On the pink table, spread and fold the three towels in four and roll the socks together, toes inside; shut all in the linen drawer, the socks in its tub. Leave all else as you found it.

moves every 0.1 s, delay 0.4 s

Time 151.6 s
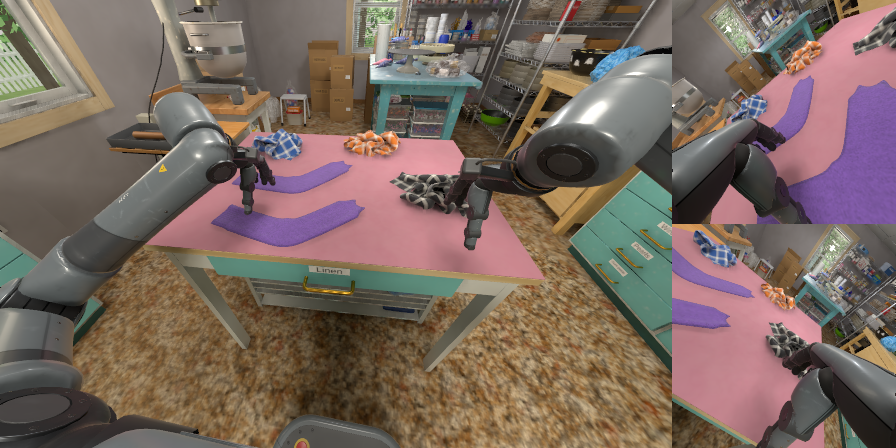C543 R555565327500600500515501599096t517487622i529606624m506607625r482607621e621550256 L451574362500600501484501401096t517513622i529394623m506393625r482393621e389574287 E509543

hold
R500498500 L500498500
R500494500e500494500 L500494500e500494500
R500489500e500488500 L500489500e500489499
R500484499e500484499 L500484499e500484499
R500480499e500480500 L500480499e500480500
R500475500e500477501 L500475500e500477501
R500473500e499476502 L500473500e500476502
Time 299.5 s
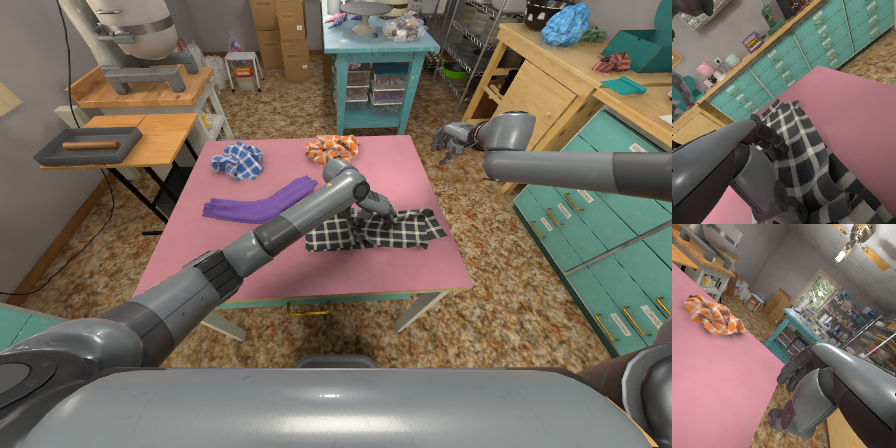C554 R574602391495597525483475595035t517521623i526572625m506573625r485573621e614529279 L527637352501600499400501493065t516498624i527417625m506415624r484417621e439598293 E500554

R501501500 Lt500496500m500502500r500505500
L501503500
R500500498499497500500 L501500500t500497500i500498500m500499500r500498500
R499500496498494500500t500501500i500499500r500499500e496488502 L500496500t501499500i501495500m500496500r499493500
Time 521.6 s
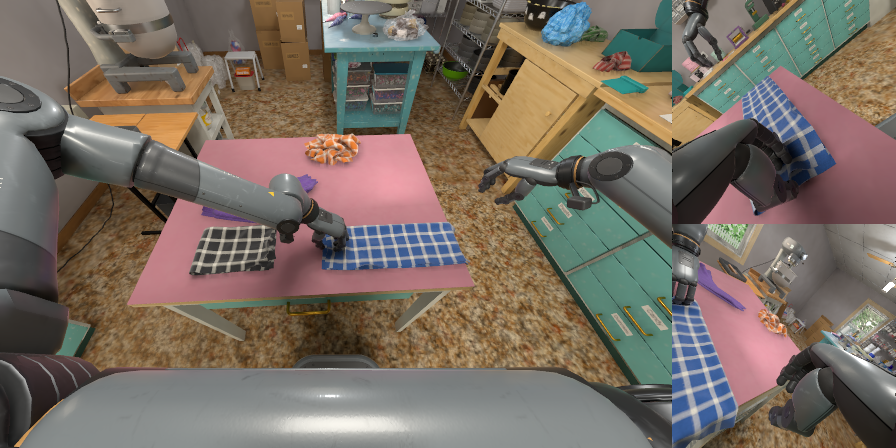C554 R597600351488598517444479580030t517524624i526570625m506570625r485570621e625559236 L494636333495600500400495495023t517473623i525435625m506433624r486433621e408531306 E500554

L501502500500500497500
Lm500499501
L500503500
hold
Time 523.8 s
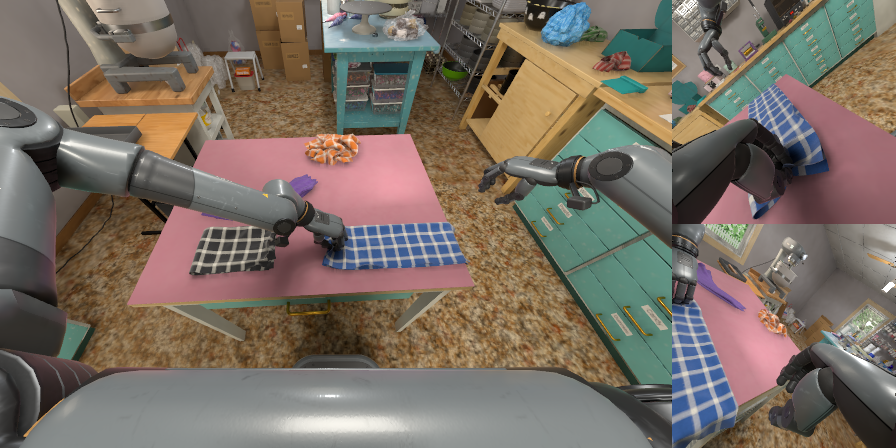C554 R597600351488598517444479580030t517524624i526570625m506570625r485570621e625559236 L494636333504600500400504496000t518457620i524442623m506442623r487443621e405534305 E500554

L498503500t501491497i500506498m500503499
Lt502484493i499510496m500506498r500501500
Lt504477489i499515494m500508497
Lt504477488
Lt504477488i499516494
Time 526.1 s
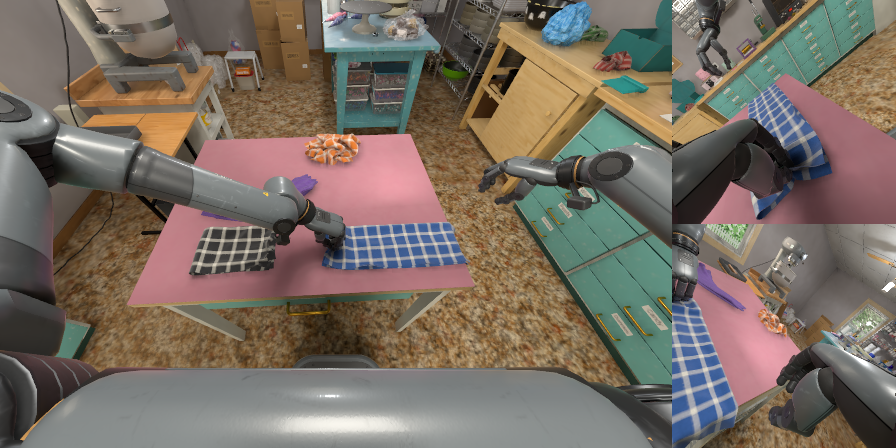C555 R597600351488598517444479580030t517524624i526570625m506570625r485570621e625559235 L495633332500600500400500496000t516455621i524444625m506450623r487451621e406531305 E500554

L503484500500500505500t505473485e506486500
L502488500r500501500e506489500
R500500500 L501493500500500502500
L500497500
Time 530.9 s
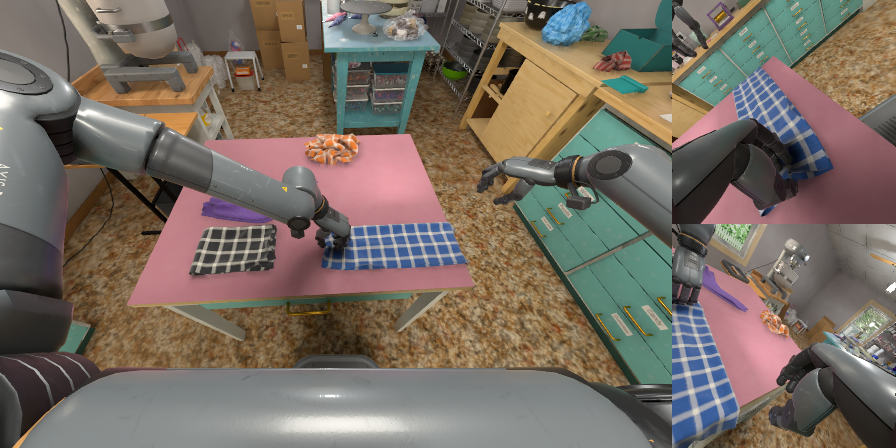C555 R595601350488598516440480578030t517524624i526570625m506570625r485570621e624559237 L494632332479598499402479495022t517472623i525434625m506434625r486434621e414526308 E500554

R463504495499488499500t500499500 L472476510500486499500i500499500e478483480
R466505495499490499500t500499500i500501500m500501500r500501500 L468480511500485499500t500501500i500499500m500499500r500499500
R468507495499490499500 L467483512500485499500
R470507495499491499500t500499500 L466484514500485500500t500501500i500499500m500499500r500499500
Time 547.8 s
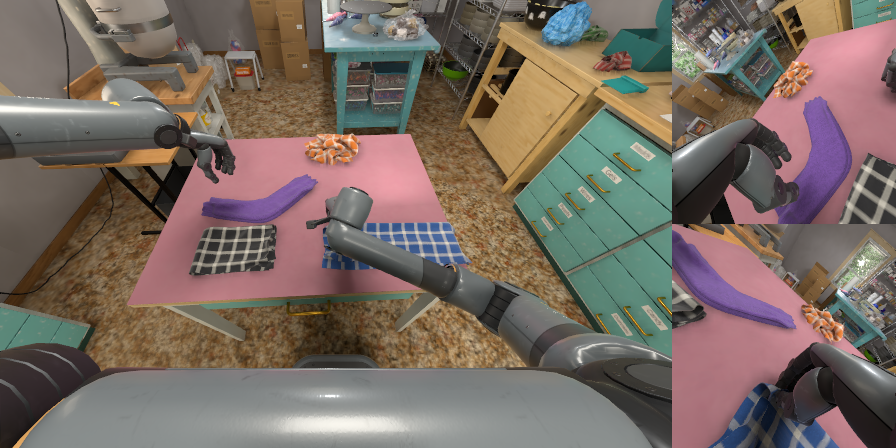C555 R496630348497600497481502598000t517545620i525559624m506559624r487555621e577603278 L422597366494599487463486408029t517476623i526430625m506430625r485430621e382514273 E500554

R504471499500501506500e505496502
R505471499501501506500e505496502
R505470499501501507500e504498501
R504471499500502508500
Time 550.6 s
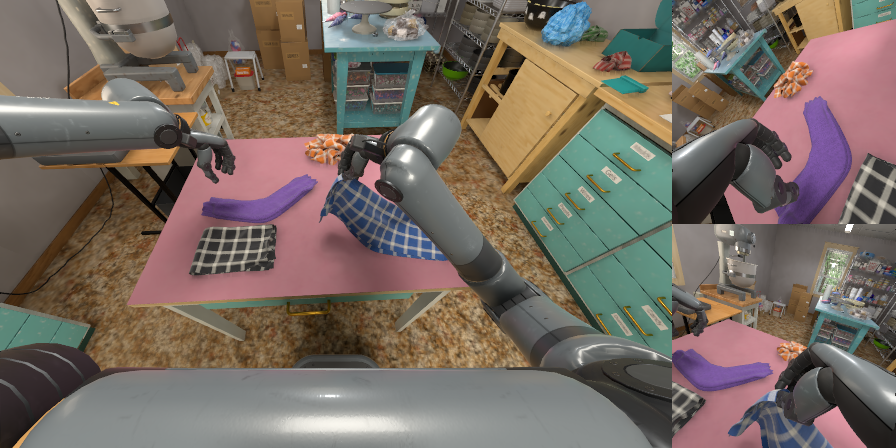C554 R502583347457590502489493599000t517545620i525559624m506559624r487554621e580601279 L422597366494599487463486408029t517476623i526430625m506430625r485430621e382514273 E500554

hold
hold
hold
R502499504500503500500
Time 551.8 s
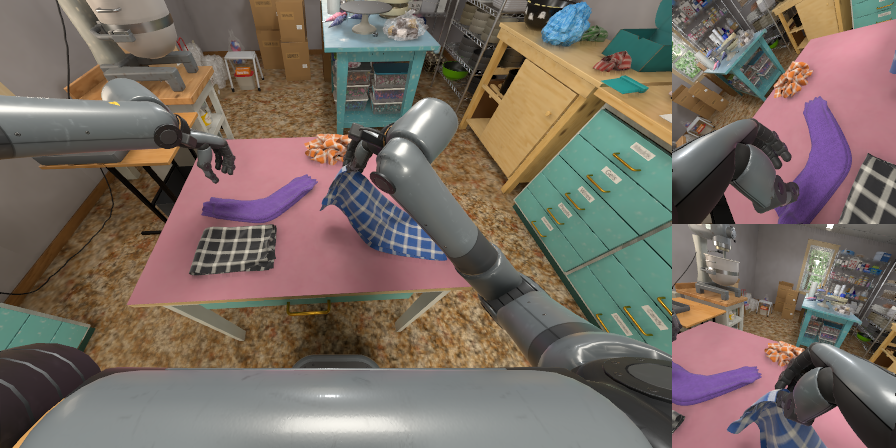C554 R506582356458590509506493600000t517545620i525559624m506559624r487554621e578600282 L422597366494599487463486408029t517476623i526430625m506430625r485430621e382514273 E500554

R504498509500506500500
R502499504
hold
hold
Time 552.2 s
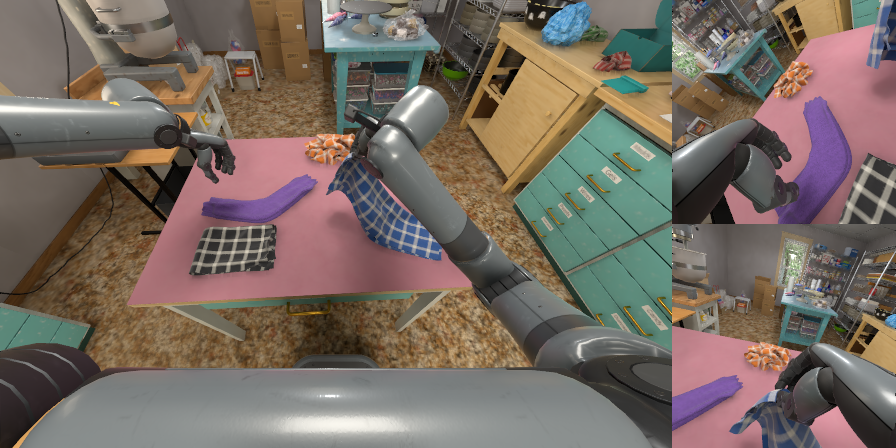C555 R509580365461591516522492597000t517545620i525559624m506559624r487554621e576597286 L422597366494599487463486408029t517476623i526430625m506430625r485430621e382514273 E500554

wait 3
L502499499500499498500
L504498498501498496500t500501500m500499500
L507497497502496494500
L509497496502495492500
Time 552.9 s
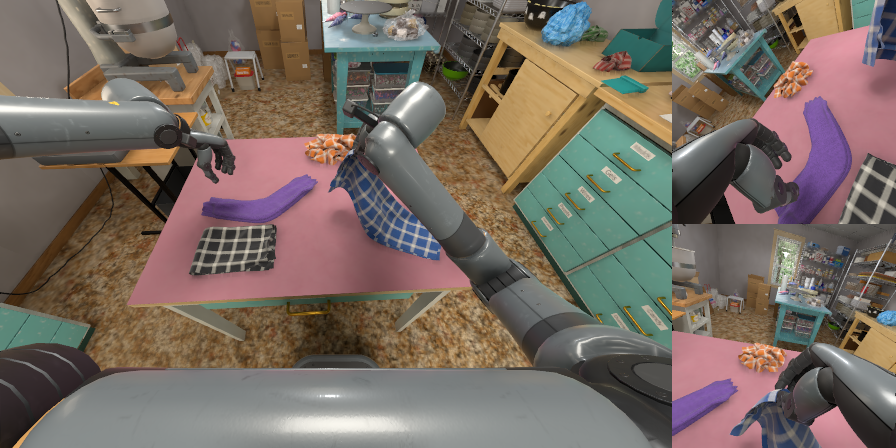C554 R510580366461591517524493597000t517545620i525559624m506559624r487554621e575597287 L422597366494599487463486408029t517476623i526430625m506430625r485430621e382514273 E500554

L511496496503495491500
L513496495503494490500t500501500i500499500r500499500
L513497495503494489500
L514497495503494489500m500499500
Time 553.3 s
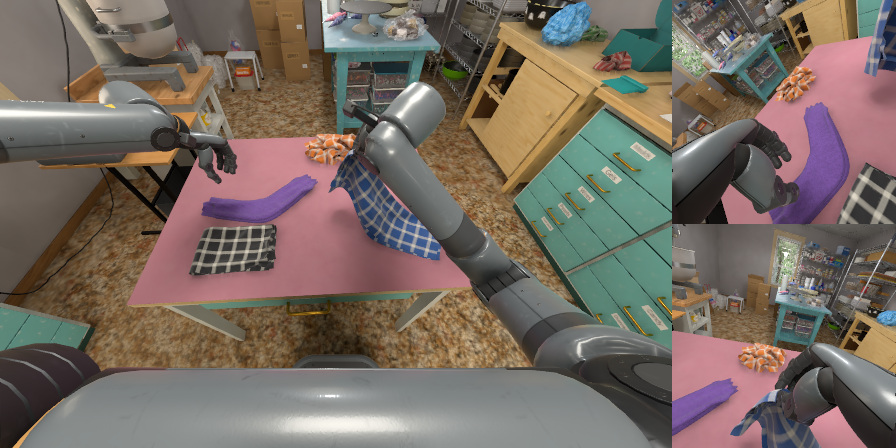C554 R510580366461591517524493597000t517545620i525559624m506559624r487554621e575597287 L425596365504599489467491406030t517477623i526430625m506429625r485430621e381515270 E500554

L514497496502493489500
L514498496502493489500
L515499496503494490500
L516499496503494490500t500501500i500499500r500499500
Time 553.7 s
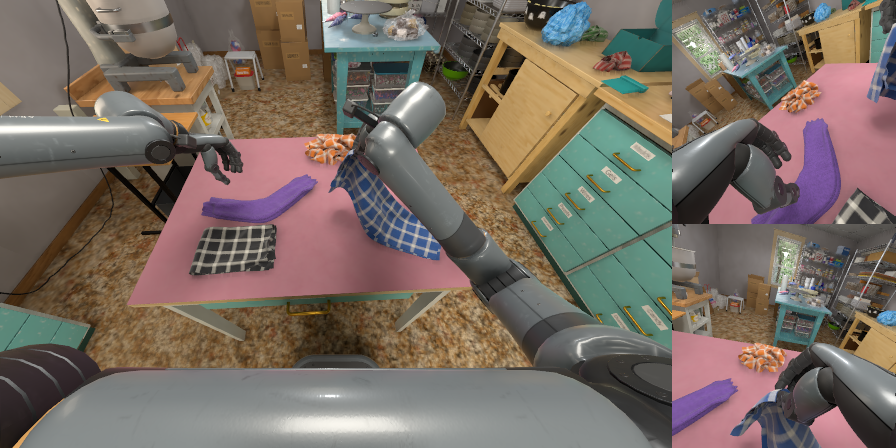C554 R510580366461591517524493597000t517545620i525559624m506559624r487554621e575597287 L431594363520598495475500403032t517477623i526429625m506429625r485429621e379517266 E500554

L516499496503494489500
L517498496503494489500
L518499496503494489500
L518500497503494488500m500499500
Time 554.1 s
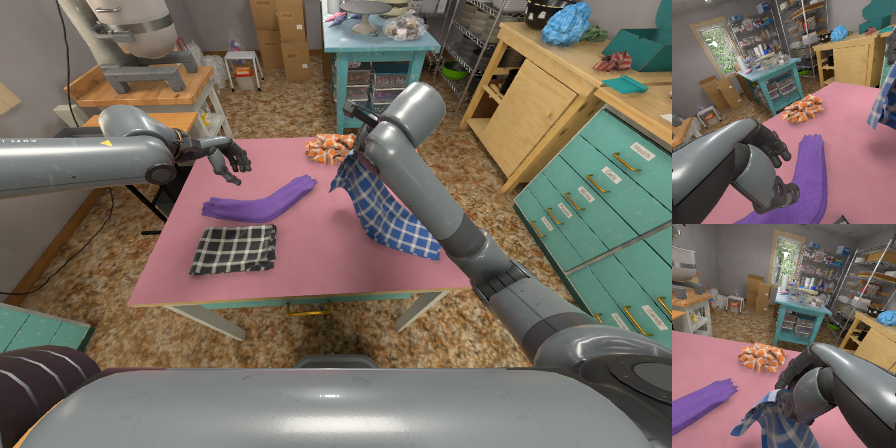C554 R510580366461591517524493597000t517545620i525559624m506559624r487554621e575597287 L439593361536593501485507401032t517478623i526429625m506428625r485429621e377519263 E500554

L518500497503494488500
L519501496503494488500i500499500
L519501497503495488500
L519501498503495488500
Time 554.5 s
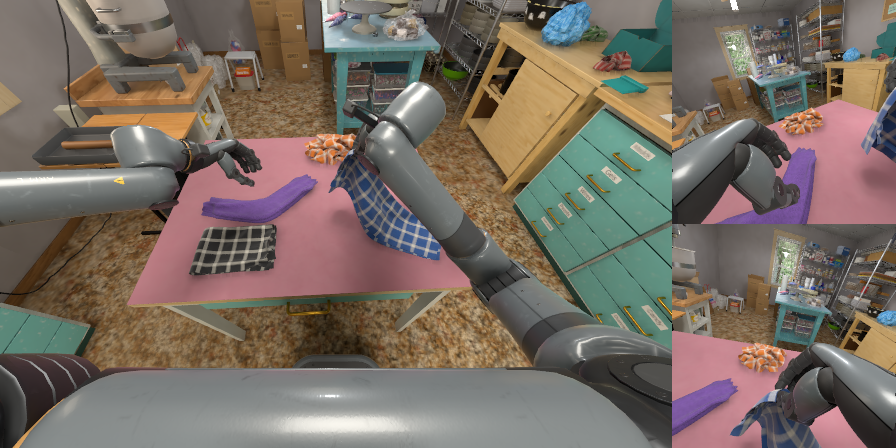C554 R510580366461591517524493597000t517545620i525559624m506559624r487554621e575597287 L447593360550586509496513401033t517478623i526428625m506428625r485428621e375524261 E500554

L520501498503495488500
L521502498503494489500
L521502499504494489500
L522502498504495488500
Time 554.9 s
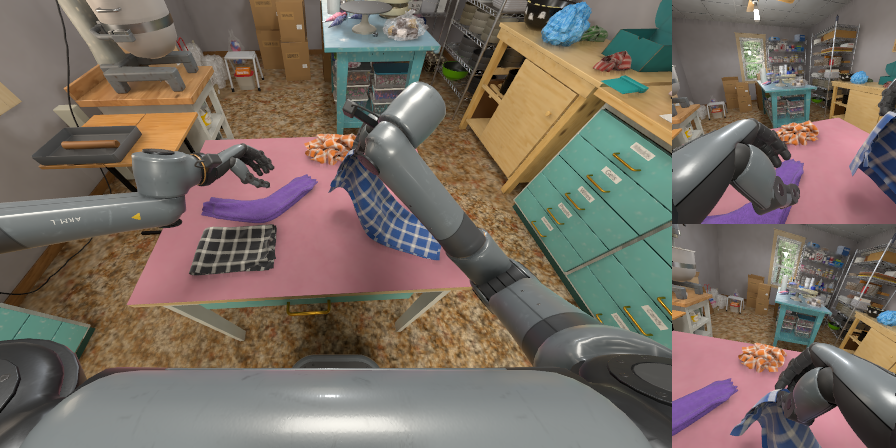C554 R510580366461591517524493597000t517545620i525559624m506559624r487554621e575597287 L456593359563576518507517402034t517478623i526427625m506428625r485428621e373535261 E500554

L522503498503494488500
L522503498503494489500e506543501
L523503498503494489500e510549499
L523503499502494489500e515553498
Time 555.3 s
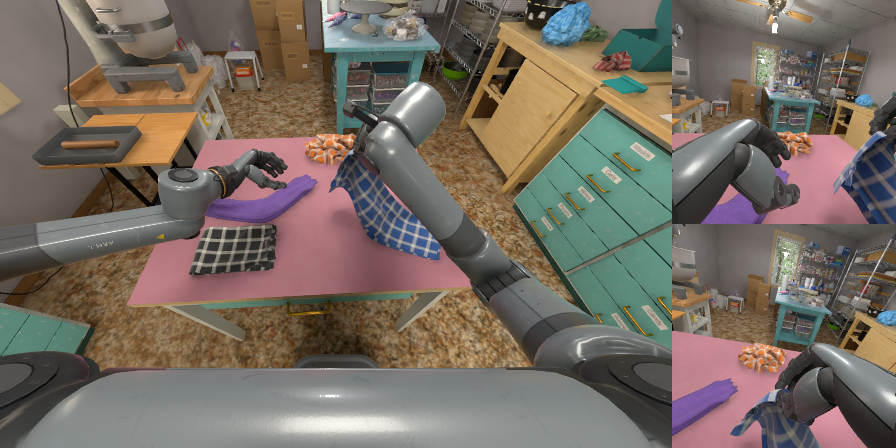C554 R510580366461591517524493597000t517545620i525559624m506559624r487554621e575597287 L465593359573563527518520404034t517478623i526427625m506428625r485428621e372549262 E500554

L524503499502494489500e519555496
L524504498503494490500e524554494
L522504498503494491500e527550492
L519503499502494492500e529544490
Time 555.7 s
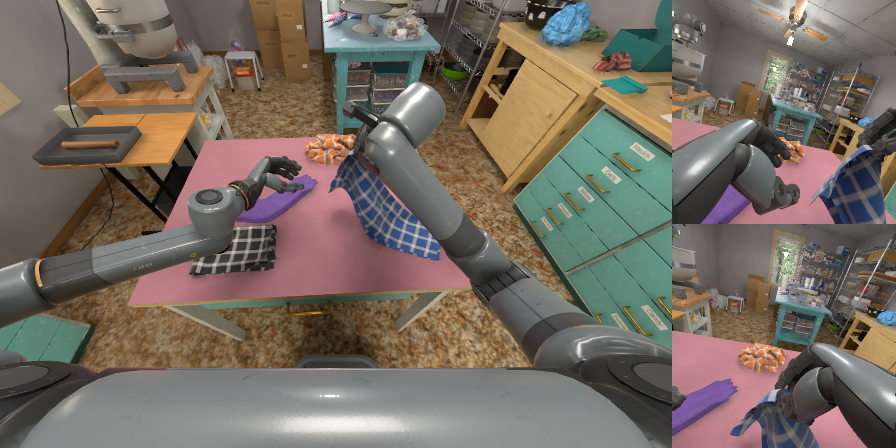C554 R510580366461591517524493597000t517545620i525559624m506559624r487554621e576597287 L475594358580548536530519407034t517478623i526427625m506428625r485428621e376570262 E500554

L515502499501496493500e525534490
R500500500 L510501499501498495500e519523492
L505501499
hold
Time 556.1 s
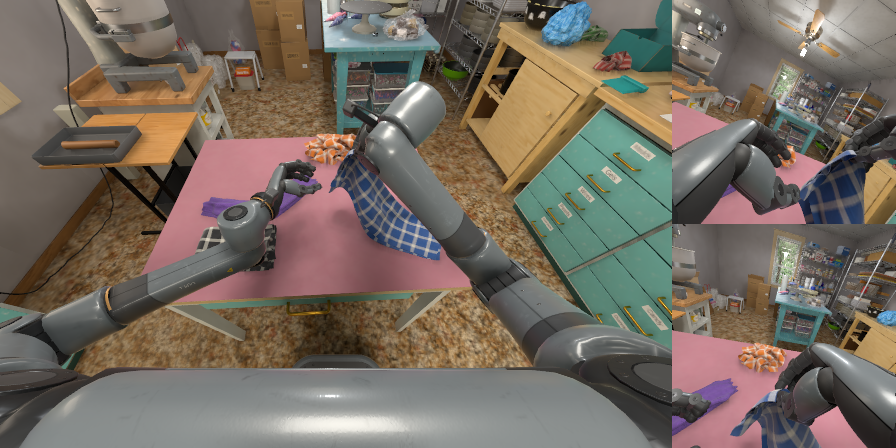C555 R510580366461591517524493597000t517545620i525559624m506559624r487554621e575597287 L485595358582536545542518411034t517478623i526427625m506428625r485428621e388591259 E500554

L500500500500499500500
hold
hold
hold
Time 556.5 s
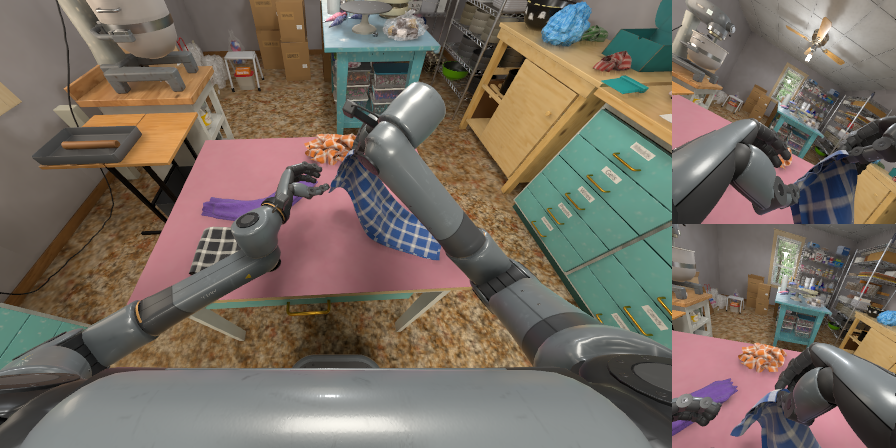C555 R510580366461591517524493597000t517545620i525559624m506559624r487554621e575597287 L487595358582532547544517412034t517478623i526427625m506428625r485428621e393598256 E500554

hold
L503501501
L506501503i500501500
L508502505
L510504506m500501500
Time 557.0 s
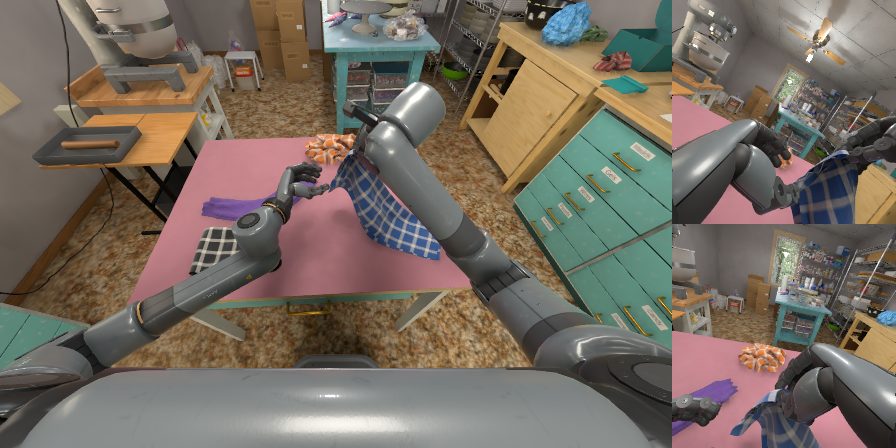C554 R510580366461591517524493597000t517545620i525559624m506559624r487554621e575597287 L487595358582532548545516412034t517478623i526427625m506428625r485428621e393598256 E500554

L512504506
L513504507i500501500r500501500
L514503507
L514503507e509502511
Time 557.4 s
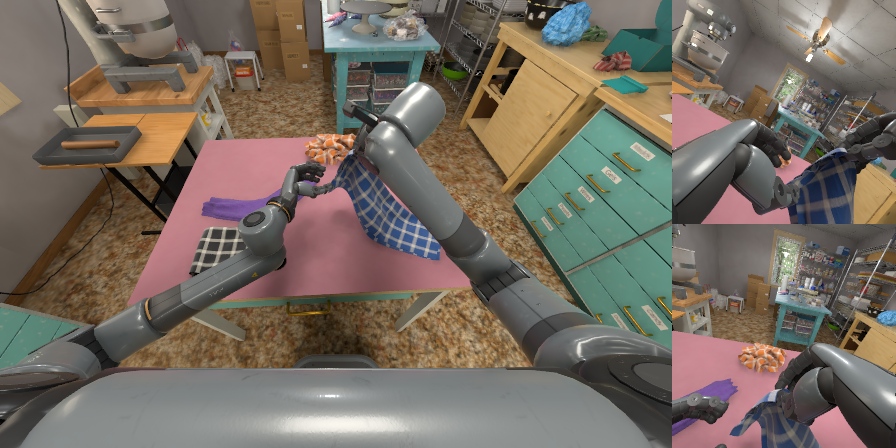C554 R510580366461591517524493597000t517545620i525559624m506559624r487554621e575597287 L491596360582532548545516412034t517478623i526428625m506428625r485428621e396600259 E500554

L512504506e508501510
L510503506e508503508
L507502504t500499500
R500499500 L506501502500501500500
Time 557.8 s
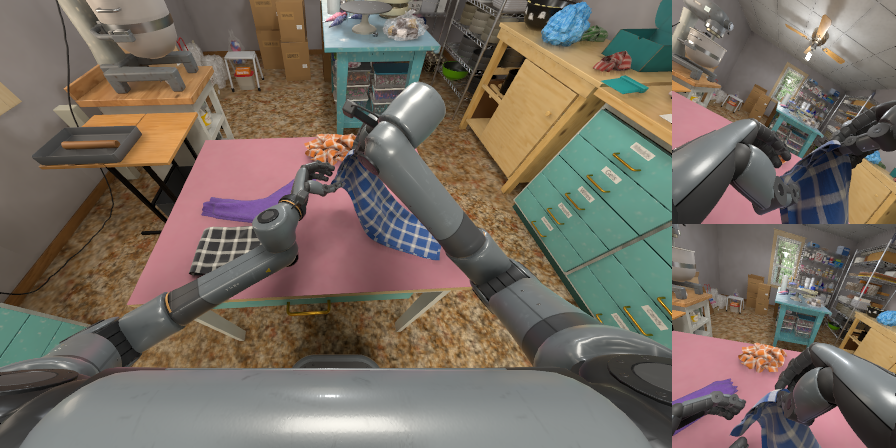C554 R510580366461591517524493597000t517545620i525559624m506559624r487554621e575597287 L497598363582532548545516412033t517478623i526429625m506428625r485429621e401602263 E500554

L503501501
hold
hold
hold
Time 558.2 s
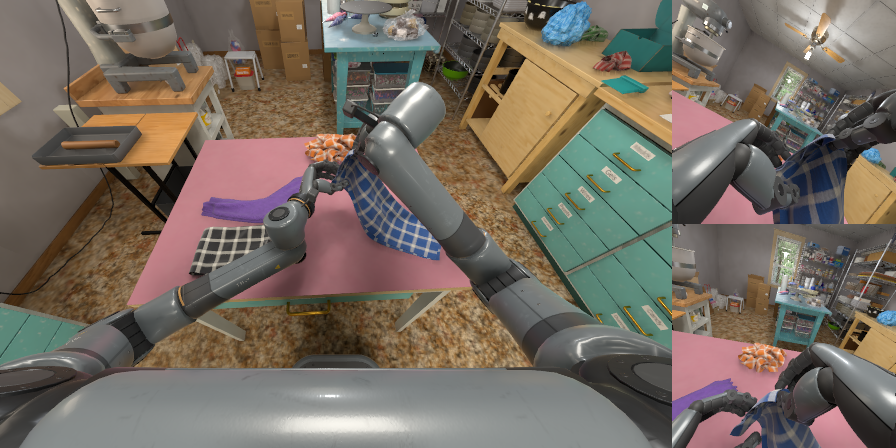C555 R510580366461591517524493597000t517545620i525559624m506559624r487554621e575597287 L500599365582532547544516412032t517478623i526429625m506428625r485429621e404603266 E500554

hold
Li500501500m500501500r500503500
Lt501494499i500504499m500503499
Lt500499500i500502500m500502500r500501500
Lt500496500i500503500m500502500r500504500
Lt501489498i499507499m500504499r500505500
Lt500500501i500501500m500501500r500501500
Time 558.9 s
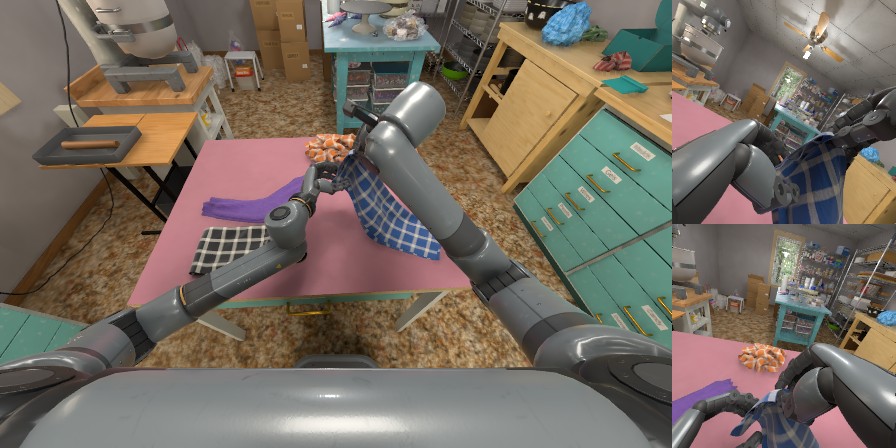C554 R510580366461591517524493597000t517545620i525559624m506559624r487554621e575597287 L500599365582532547544516412030t517476623i526430625m506430625r485431621e404603266 E500554

Lt500495499i500504499m500503499r500504500
Lt499504501i500499501m500499501r500501500
Lt500493498i500504499m500502499r500504500
Lt500502501i500499501m500501501r500501500
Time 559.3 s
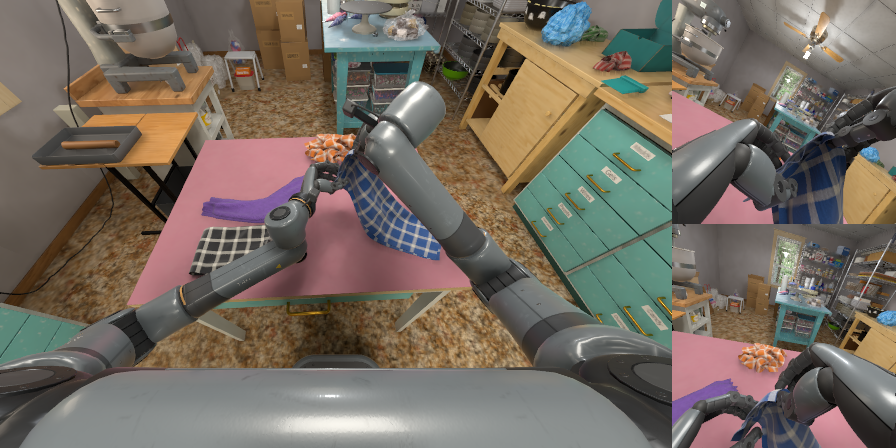C554 R510580366461591517524493597000t517545620i525559624m506559624r487554621e575597287 L500599365582532547544516412018t518469622i525436624m506433624r486435621e404603266 E500554

Lt500499500i500501500m500501500r500502500
Lt501489497i499507498m500504499r500503500
Lt500501501i500501500m500501500r500499500
Lt501494498i500504499m500502499r500503500
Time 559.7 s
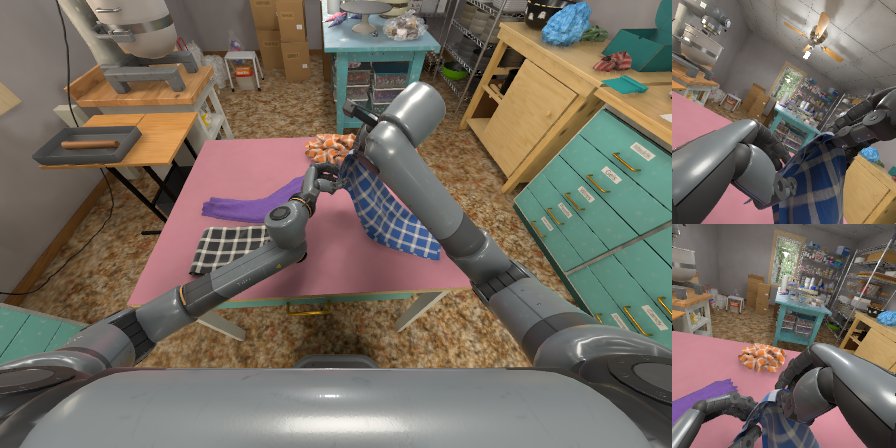C554 R510580366461591517524493597000t517545620i525559624m506559624r487554621e575597287 L500599365582532547544516412015t517468622i525437624m506434624r486437621e404603266 E500554

Lt502485494i499509497m500505498
Lt503473488i499516494m500509497r500504500
hold
Lt503479490i499514494m500506498r500502500
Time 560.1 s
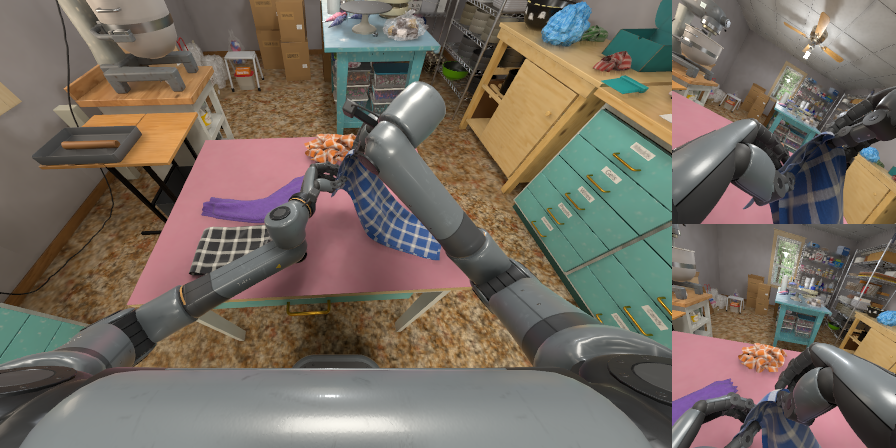C554 R510580366461591517524493597000t517545620i525559624m506559624r487554621e575597287 L500599365582532547544516412011t517465622i525440624m506436624r486439621e404603266 E500554

Lt504480490i499516493m500505498r500502500
Lt504480490i499517493m500506498r500502500
Lr500502500
Lt504479489m500506498
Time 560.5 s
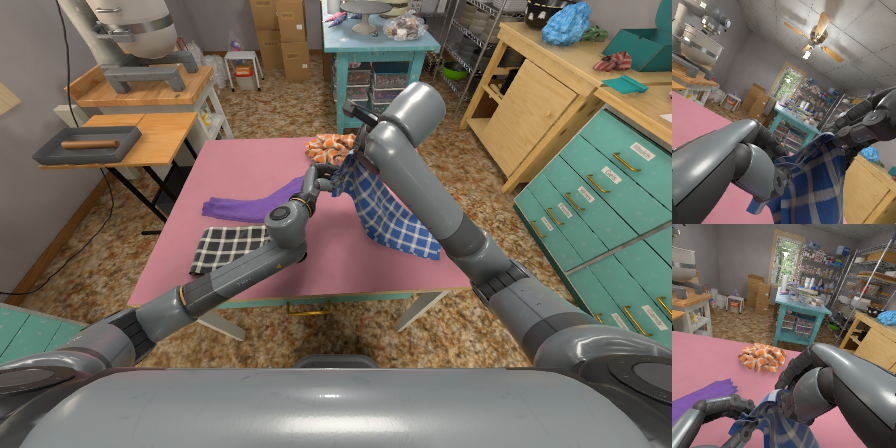C554 R510580366461591517524493597000t517545620i525559624m506559624r487554621e575597287 L500599365582532547544516412000t517455619i525442623m506442622r486443621e404603266 E500554

Li498518493m500507498r500502500
hold
Lt504478489i498519492
Lm500507497r500501500
L500500500t504477488r500501500
Li498520492m500508497
Lt504477488r500501500
hold
Lt504476487r500501500
Rt504522489 Li498520491m500508496
Rt502514494i499487495m500494498r500502500
Rt501497501i500497499m500500499r499506500
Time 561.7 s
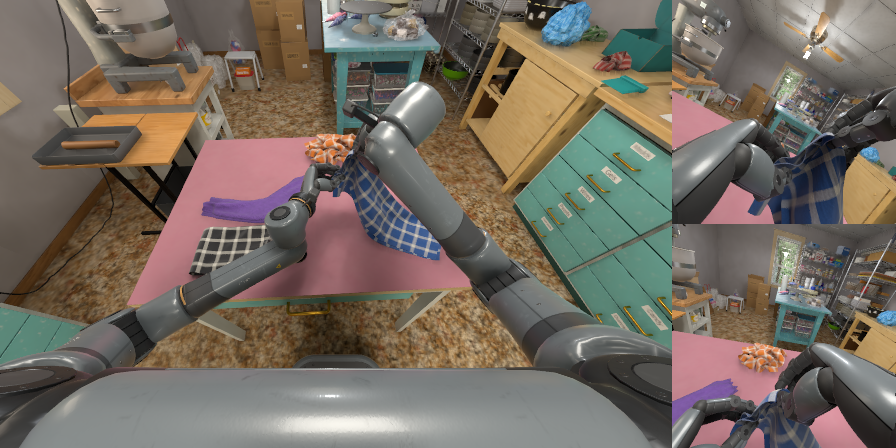C554 R510580366461591517524493597000t517545620i525559624m506559624r487554621e575597287 L500599365582532547544516412000t517456620i524443625m506444623r487448621e404603266 E500554

Rt500486503i500504500m500504500r499509500
Rt500484504i500505501m500505501 L500500500t505475487
Rt499487503
Ri500504501m500503501r500503500
Rt500495500i500505500m500504500r500505500 Lr500501500
hold
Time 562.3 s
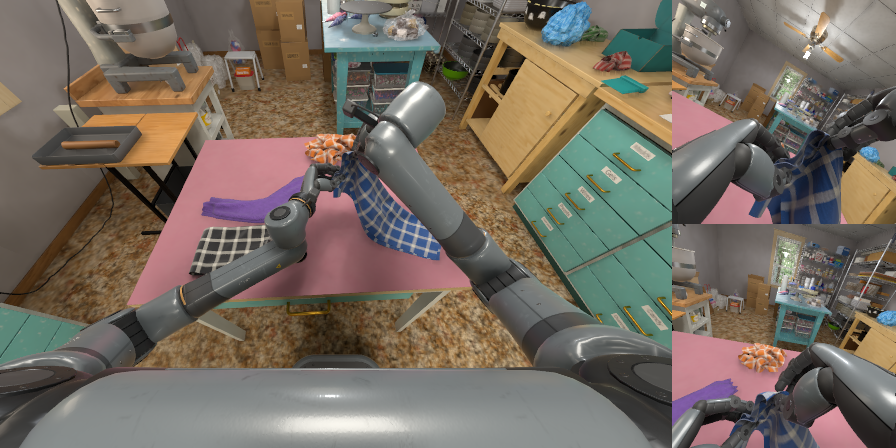C554 R510580366461591517524493597012t517534623i525562624m506562624r486562621e575597287 L500599365582532547544516412000t516456620i524443625m506444623r487448621e404603266 E500554

hold
Rm500501500
hold
hold
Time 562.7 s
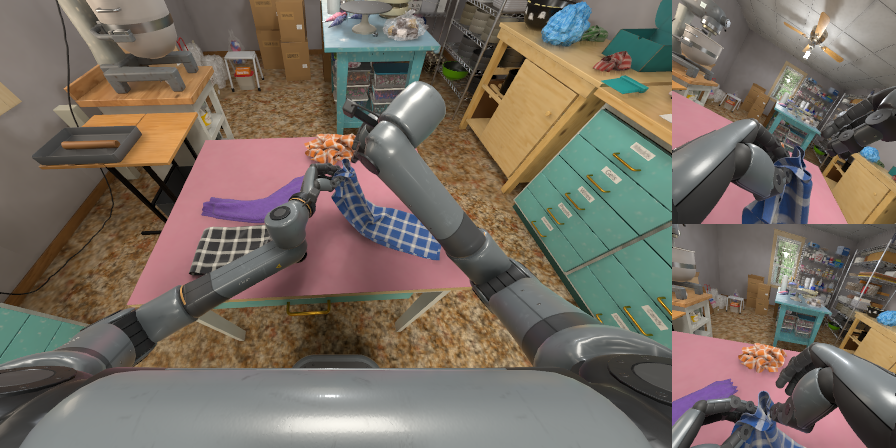C554 R510580366461591517524493597025t517526624i525567625m506567625r486567621e575597287 L500599366582532547544516412000t517455620i524443625m506444623r487449621e404603266 E500554

hold
hold
hold
hold
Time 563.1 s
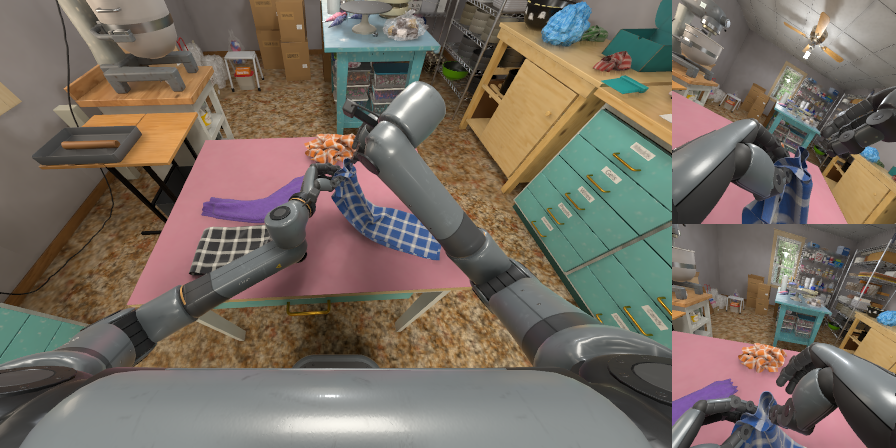C554 R510580366461591517524493597026t517525624i525568625m506568625r486568621e575597287 L500599366582532547544516412000t517455620i524443625m506444623r487449621e404603266 E500554

hold
hold
hold
hold
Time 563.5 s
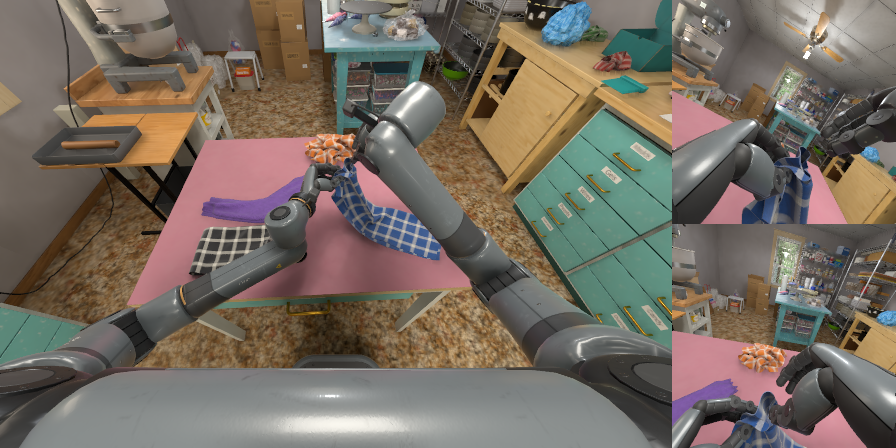C554 R510580366461591517524493597026t517525624i525568625m506568625r486568621e575597287 L500599366582532547544516412000t517455620i524443625m506444623r487449621e404603266 E500554

hold
R503494500m500501500r500501500
R508488500t500498500i500502500m500502500r500502500
R513481500e506492506
R518477500e508490506
R525479500500499499500e511491503 L501497499499502502500
R531483501500497498500 L501495499498505505500
R533486502501495497500 L501492498498508507500
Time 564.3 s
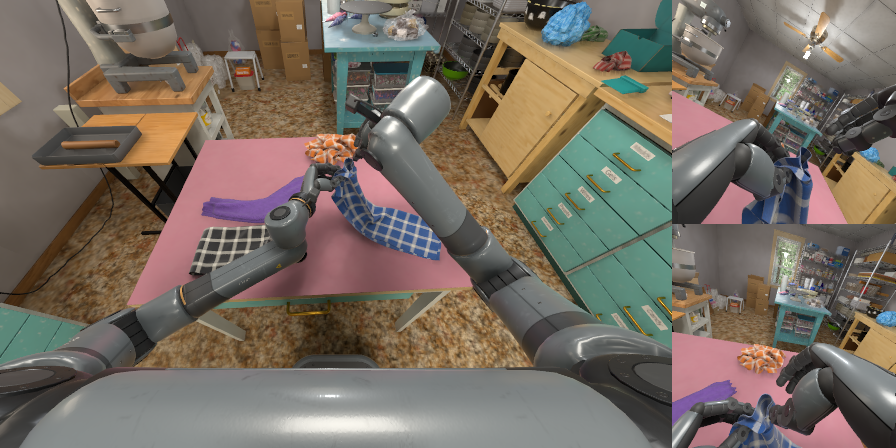C554 R512577366461591517524493597028t517524624i526569625m506569625r485569621e577595289 L500599365582532547544516412000t517455620i524443625m506444623r487449621e404603266 E500554

R531489503501494497500 L502490497497510509500
R527491503500494496500 L503490497496511510500
R524493503500494496500 L503489497496512510500
R523495502501494496500 L502488497496512510500
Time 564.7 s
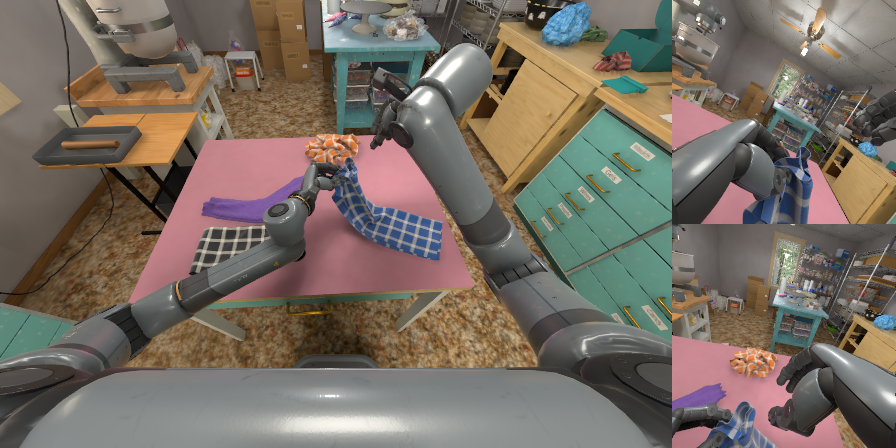C554 R524568366462591516521492597030t517523624i526570625m506570625r485570621e582592289 L501598365583536542539517409000t517455620i524443625m506444623r487449621e399597271 E500554

R523496502501494496500 L502488497497511510500
R522496502501494496500 L504488497497511510500
R521496502501493496500 L504488497496512510500
R521497501500494496500 L504487496496512510500
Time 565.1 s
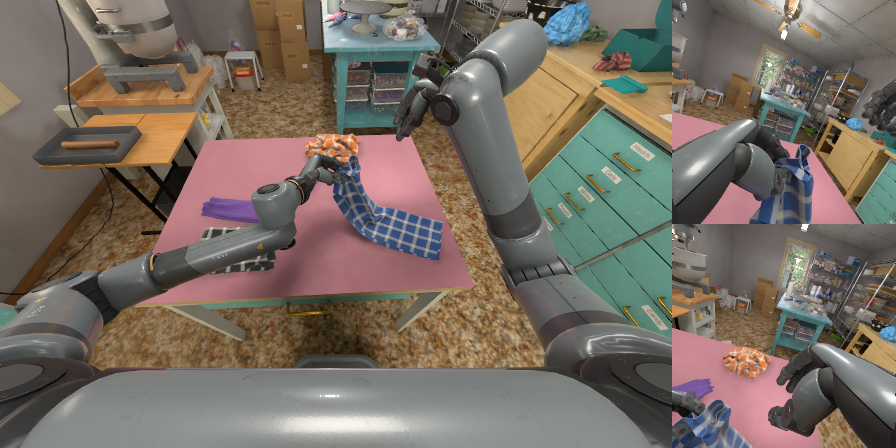C555 R536565367466593514511490599030t517523624i526570625m506570625r485570621e588590287 L502594363583550526520516403000t516455620i524443625m506444623r487449621e391580281 E500554

R523498501500494496500 L504486496497511510500
R524499500501494497500 L505485496497511510500e504449515
R524500500501495497500 L506484495497512510500e506449514
R523501500501495497500 L507483495497512510500
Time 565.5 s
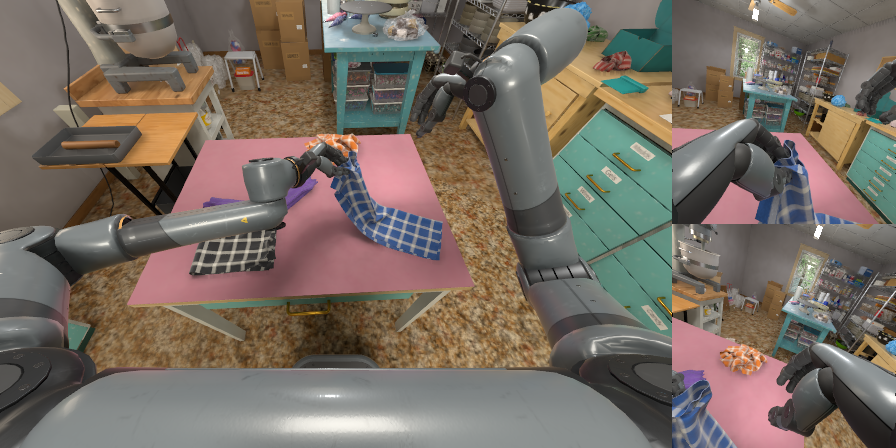C555 R546563368471595512500487599030t517523624i526570625m506570625r485570621e592587285 L504589361577563509501513401000t516455620i524443625m506444623r487449621e389561289 E500554

R523502499500495497500 L508483495497512510500
R521502499500495497500 L509482496498512510500
R520502499500496497500 L510482495499511510500
R520503499501496497500 L511482494499511510500
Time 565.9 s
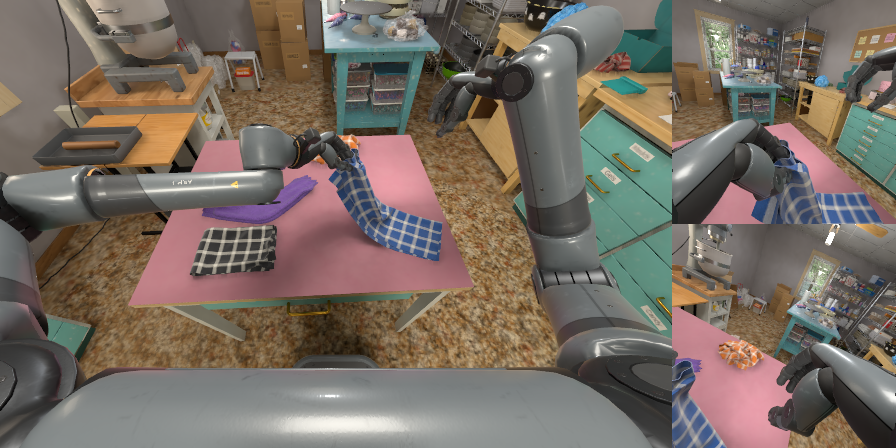C554 R556564369475596511491487599030t517523624i526570625m506570625r485570621e596587282 L506584358567574493481507402000t516455620i524443625m506444623r487449621e391541294 E500554

R519504498501495497500 L511481495499512510500
R519504498500496497500 L512481494499513510500
R519504499500496498500 L513481493500513510500
R518504498500496498500 L513481493501512509500
